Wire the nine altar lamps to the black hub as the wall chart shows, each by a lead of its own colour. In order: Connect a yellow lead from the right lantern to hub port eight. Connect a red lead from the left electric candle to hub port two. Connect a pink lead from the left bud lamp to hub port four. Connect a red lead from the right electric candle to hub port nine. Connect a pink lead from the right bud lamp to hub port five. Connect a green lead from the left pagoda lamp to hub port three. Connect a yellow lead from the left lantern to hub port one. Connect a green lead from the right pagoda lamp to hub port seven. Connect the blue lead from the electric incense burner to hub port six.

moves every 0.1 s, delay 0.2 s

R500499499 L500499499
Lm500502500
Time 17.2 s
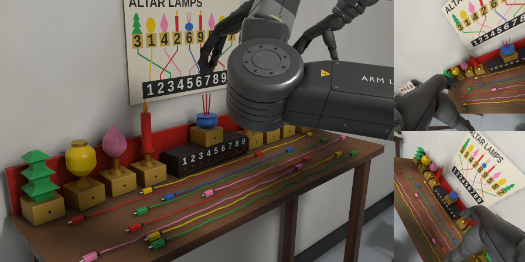C518 R578539519500600500410500543096t515488623i521606624m504606625r487607622l472604602e678486521 L517531451500600500590500457096t515512623i521394624m504394625r487393622l472396602e519525377

Li498500500m500519499r500511501l500502501
Li496500500m500544485r500542494l502524507
Li495500500m502556462r502564467l506554496
Lm502542456r503552448l507562468
Li498500500m502519468r502525456l504539454
Ll502512462
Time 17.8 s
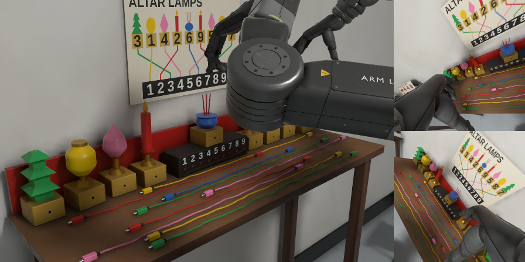C518 R578539519500600500410500543096t515488623i521606624m504606625r487607622l472604602e678486521 L517531451500600500590500457073t515512623i516395624m505452592r489457592l477449599e519525377

Lm500501494r500500495l500500484
Lm500500495r500499495l501500495
Rm500498500
Ri498500500m500481499r500489501l500498501
Ri496500500m500456485r500458494l502476507 Ll500499499
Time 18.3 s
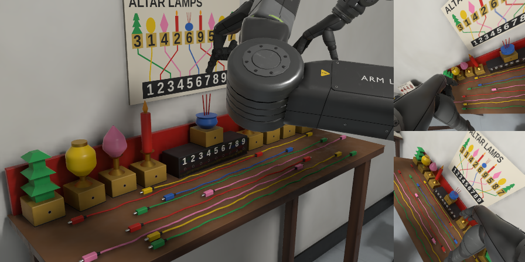C518 R578539519500600500410500543096t515488623i521606624m504606625r487607622l472604602e678486521 L517531451500600500590500457072t515512623i516395624m506457575r490460567l479462561e519525377

Ri495500500m502444462r502436467l506446496
Rm502458456r503448447l507438468
Ri498500500m502481468r502475456l504461454
Rl502488462
Rm500499494l500500484
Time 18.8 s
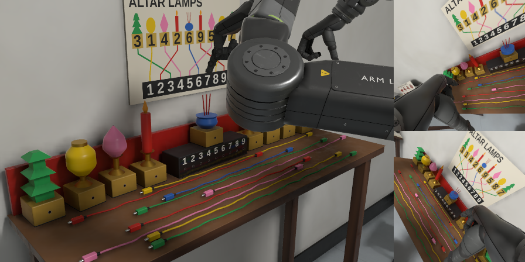C518 R578539519500600500410500543071t515488623i516604624m506544582r490539575l478538577e678486521 L517531451500600500590500457072t515512623i516395624m506457574r490460566l479461560e519525377

Rm500500495r500501495l501500495
hold
R502499500
R505498503501502500500l500501499
R509498507501503500500
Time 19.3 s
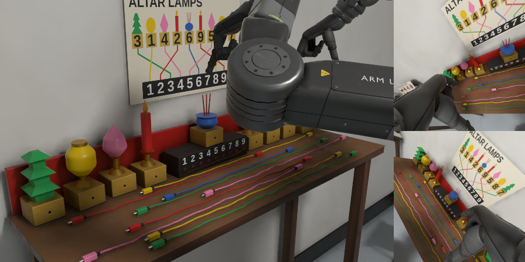C518 R578539519500600500410500543071t515488623i516605624m506543574r490540567l479538560e678486521 L517531451500600500590500457072t515512623i516395624m506457574r490460566l479461560e519525377

R512498511502504500500
R515499513502504500500
R518499515502505500500
R520500516501506499500e517520503
R521501518501507499500e517523505
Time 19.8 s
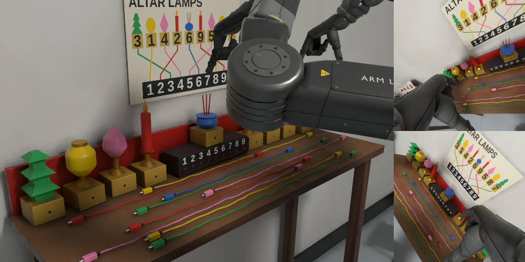C518 R584539524500600502413499548071t515488623i516605624m506543574r490540566l479539560e684491521 L517531451500600500590500457072t515512623i516395624m506457574r490460566l479461560e519525377

R522503518501507498500e517526506
R522505517502506498500e516526505
R522507515501506498500e514529505
R520508513501505498500e510532507
R518510511501505497500e508532508
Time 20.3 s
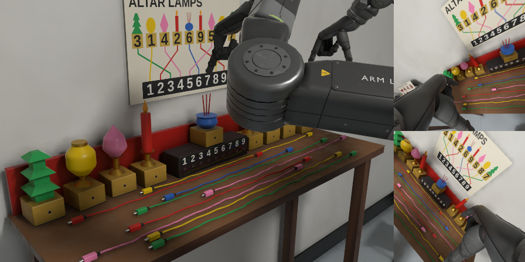C518 R595541533502600503418500557071t515488623i516605624m506543574r490540566l479539560e692503524 L517531451500600500590500457072t515512623i516395624m506457574r490460566l479461560e519525377

R515511509502504496500e503533510
R512511507502503496500e498533511
R508510504502501496500e493534513
R505508502502500495500e491529513
R503506501503500495500e486526513
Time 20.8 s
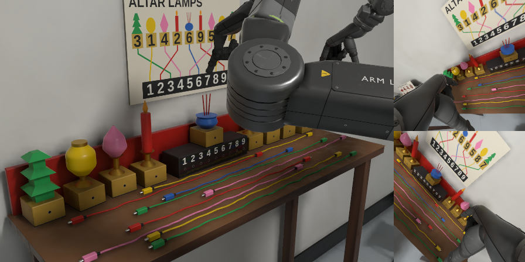C518 R602546538507600505422502562071t515488623i516605624m506543574r490540566l479539560e693519528 L517531451500600500590500457072t515512623i516395624m506457574r490460566l479461560e519525377

R500504500505500495500e483522513
R497501499506499495500e480519514
R496499498506499494500
R496496498507499494500
R496495498508499495500
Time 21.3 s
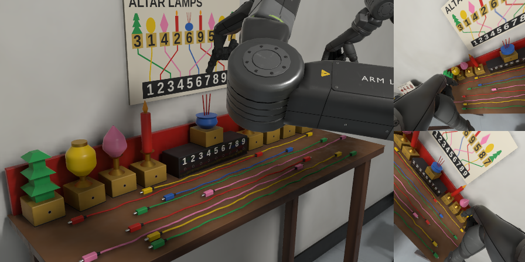C518 R602548539514598512421504561071t515488623i516605624m506543574r490540566l479539560e685529534 L517531451500600500590500457072t515512623i516395624m506457574r490460566l479461560e519525376

R496492498508499495500
R496490498508499496500e478504509
R496489497508499496500e482498507 Le499499500
R497490497508500496500e486494505 Le499499500
R498490498507500497500
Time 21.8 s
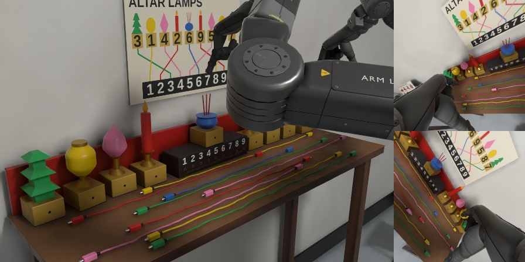C518 R600545539522595524421503561071t515488623i516605624m506543574r490540566l479539560e675531539 L517531451500600500590500457072t515512623i516395624m506457574r490460566l479461560e519525376

R499490498506501497500
R499491498505500498500
R499493498504500498500
hold
hold
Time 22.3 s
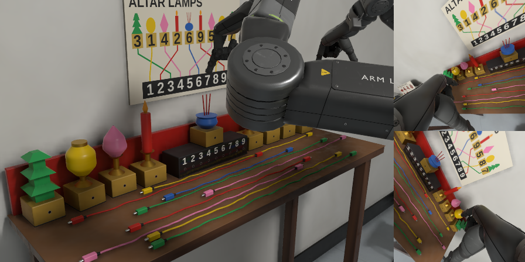C518 R600541539526591533421500561071t515488623i516605624m506543574r490540566l479539560e670529540 L517531451500600500590500457072t515512623i516395624m506457574r490460566l479461560e519525376

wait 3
R500498498
R501497497
hold
hold
R500499499
hold
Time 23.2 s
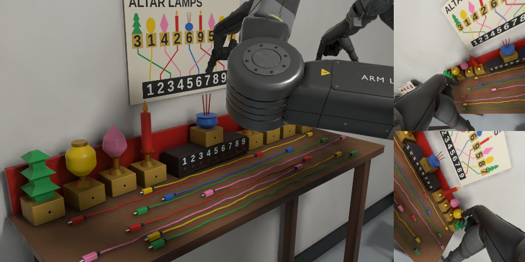C518 R600540538526591533421500561071t515488623i516605624m506543574r490540566l479539560e669529541 L517531451500600500590500457072t515512623i516395624m506457574r490460566l479461560e519525376

hold
B502500492
B504500478
B508501460
B511501445
B513501434
L499500499 B514500429
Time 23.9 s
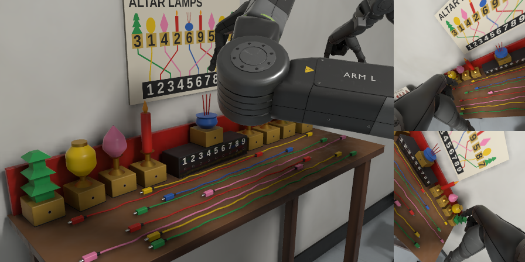C518 R610540542529591531427500569071t515488623i516605624m506543574r490540566l479539560e679529537 L520531463500600500586500448072t515512623i516395624m506457574r490460566l479461560e514525388

B514500429
B514500433
B511501443
B509501456
B505500473
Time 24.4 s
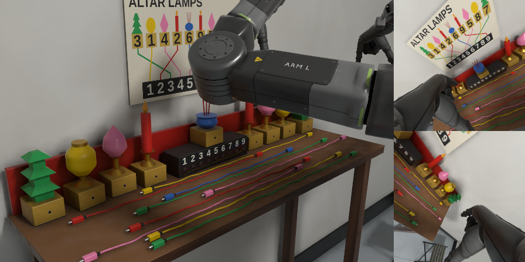C518 R636540546536591523445501584071t515488623i516605624m506543574r490540566l479539560e702529525 L529532491500600500571500429072t515512623i516395624m506457574r490460566l479461560e506525419

hold
hold
hold
hold
hold
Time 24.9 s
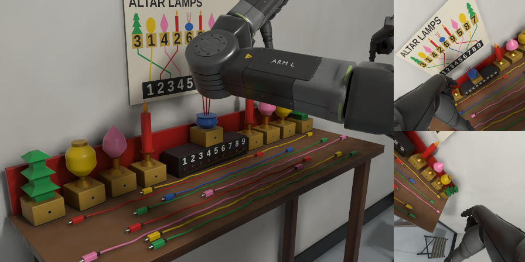C518 R642540546536591521449500586071t515488623i516605624m506543574r490540566l479539560e707529522 L532531495500600500568500426072t515512623i516395624m506457574r490460566l479461560e506525426

hold
hold
hold
R496505505501499499500t500504501i500496501 L494506494499503503500t500496501i500504501e494498490
R490512514503497498500t500510501i500491501 L486515490498507507500t500490501i500509501e488496478
R483522525504495497500t500511501i500489501 L475526484497511512500t500489501i500511501e481493462
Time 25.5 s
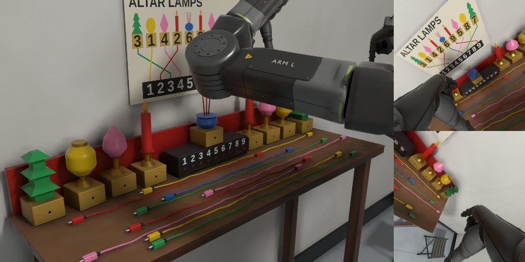C518 R641540546537591521449500586071t515488623i516605624m506543574r490540566l479539560e706529522 L532532495500600500567500426072t515512623i516395624m506457574r490460566l479461560e505525425

R477529533505494497500t500513500i500487500 L468535480496515515500t500487500i500513500e479494452
R473538541506493496500t500512500i500487500 L459546476495518518500t500488500i500513500e478506445
R470544547507492496500t500513500i500487500 L454554474494520520500t499487500i499513500e481520445
R470548549507491496500t500514500i500487500 L451558474494520520500t500486500i500513500e485534446
R471549548507491496500t500513500i500488500 L450560474494519519500t500487500i500512500
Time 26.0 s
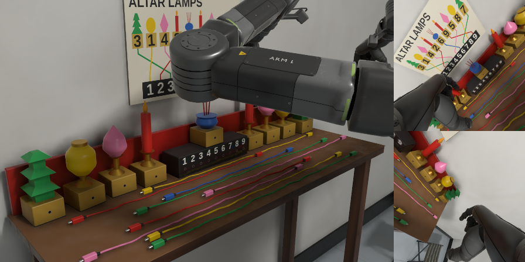C518 R632553561539587530442498582044t515506624i516586625m506543574r490540566l479539560e702532525 L517547487476597496549508413044t515494624i516414625m506457574r490460566l479461560e496526403

R472549546507492496500t500510500i500488500 L450559475495517517500t500490500i500512500
R472550545507493496500t500509500i500489500 L450561476495516517500t500491500i500511500
R471553545506494497500t500508500i500491500 L450562482496515515500t500492500i500509500
R471554544506494498500t500509500i499496500 L451562490496513514500t500491500i500505500
R472554540505495499500t500503500i499497500e467519511 L454558501497510510500t500497500i500503500
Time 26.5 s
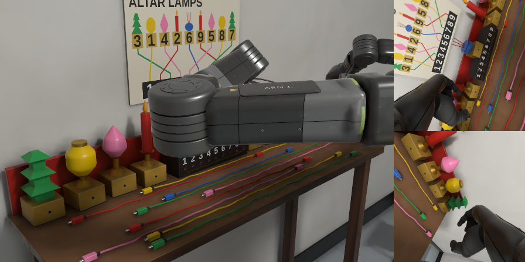C518 R619577584541580543432495573018t515523624i516568625m506543574r490540566l479539560e692539531 L492576477448585499518510402018t515477624i515432625m506457574r490460566l479461560e493542378

R475551535504496499500t500504500 L459551512498507508500t500496500e502517503
R479543527t500504499i501493499r500500499 L464541519500505505500t500496499i500506499r500500499e501513514
R484536521502498500500t500502500i500499500r500500499 L469532521500503503500t500498500i499501500
R488525514r501500500 L477521518501502501500t500496499i500504499
R492518509r500500501 L485514515501501501500t500501500i500498500
